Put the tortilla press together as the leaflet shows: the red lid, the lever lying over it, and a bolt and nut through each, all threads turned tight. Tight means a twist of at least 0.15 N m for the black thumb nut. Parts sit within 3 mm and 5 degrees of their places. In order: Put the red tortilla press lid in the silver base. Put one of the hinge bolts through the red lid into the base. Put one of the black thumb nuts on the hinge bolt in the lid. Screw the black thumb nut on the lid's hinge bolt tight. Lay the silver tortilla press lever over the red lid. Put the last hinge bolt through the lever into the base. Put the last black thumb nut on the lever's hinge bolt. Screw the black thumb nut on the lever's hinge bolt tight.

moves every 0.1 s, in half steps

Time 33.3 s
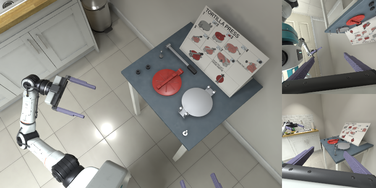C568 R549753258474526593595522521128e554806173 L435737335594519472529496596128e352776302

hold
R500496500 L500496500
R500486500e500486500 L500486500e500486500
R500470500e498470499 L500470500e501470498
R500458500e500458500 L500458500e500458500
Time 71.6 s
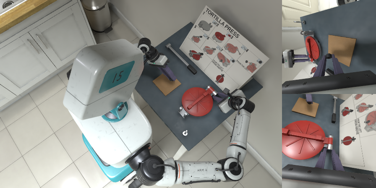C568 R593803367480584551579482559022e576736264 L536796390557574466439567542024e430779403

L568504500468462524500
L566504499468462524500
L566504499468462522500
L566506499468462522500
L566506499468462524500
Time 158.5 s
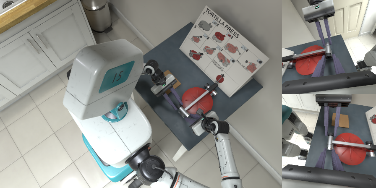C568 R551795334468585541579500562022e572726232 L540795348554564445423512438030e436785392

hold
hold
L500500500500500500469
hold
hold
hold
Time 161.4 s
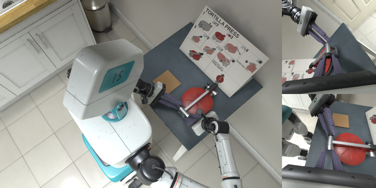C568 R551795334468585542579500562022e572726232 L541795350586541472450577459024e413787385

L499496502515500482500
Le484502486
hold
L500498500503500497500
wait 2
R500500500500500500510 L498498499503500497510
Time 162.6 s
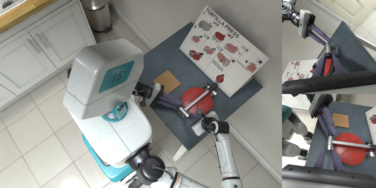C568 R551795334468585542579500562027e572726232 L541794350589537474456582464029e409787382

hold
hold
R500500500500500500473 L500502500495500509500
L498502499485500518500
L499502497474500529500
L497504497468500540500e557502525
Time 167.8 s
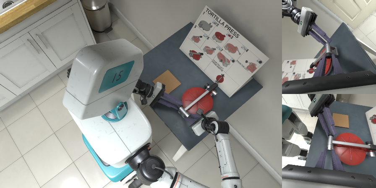C568 R551795334468585542579500562022e572726231 L541794350587540473451578460024e411788381

hold
hold
L500498500503502497500
hold
hold
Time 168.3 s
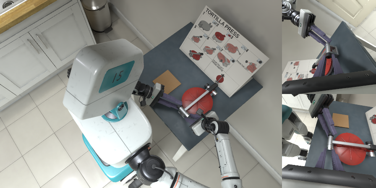C568 R551795334468585542579499562022e572726231 L541794350589537473455581463024e410788381

R500500500500500500510 L500500500503500499510
R500500500499500502505 L500500500503500499505
hold
hold
R500500500500500500500 L500500500
hold
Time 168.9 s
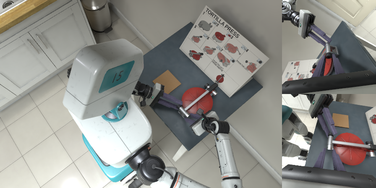C568 R551795334467585542579500562027e572726232 L541794350589537474455582464029e410788381

hold
hold
R503496497 L496498500
R505488493 L490496503
R510470489 L481492506
R515454482 L469488508
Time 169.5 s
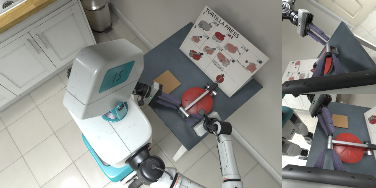C568 R553791332467585542579500562027e571724230 L538793351589537474455582464029e407787382

R517432476 L455482513e453482506
R517418476 L444476518e441480498
R516416480 L443478515e440474501
R512424485 L450480514
R508442490 L464484510
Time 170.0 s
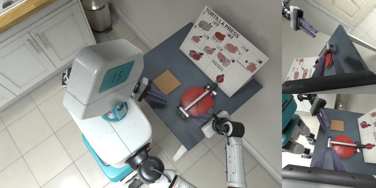C568 R557770326468585542579499562027e569718224 L524787355589537474455582464029e393780383

R504464495 L478490507
R503484499 L490496503
hold
R500500500
hold
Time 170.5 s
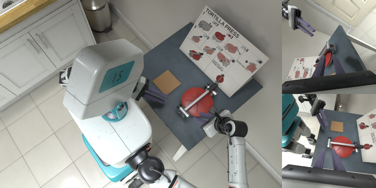C568 R557767326467585542579500562027e569717224 L522786355589537474455582464029e390778384

hold
hold
hold
hold
hold
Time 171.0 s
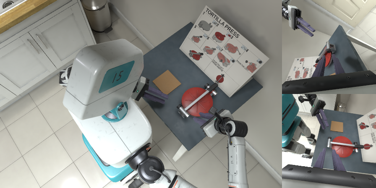C568 R557767326467585542579500562027e569717224 L522786355589537474455582464029e390778384

done
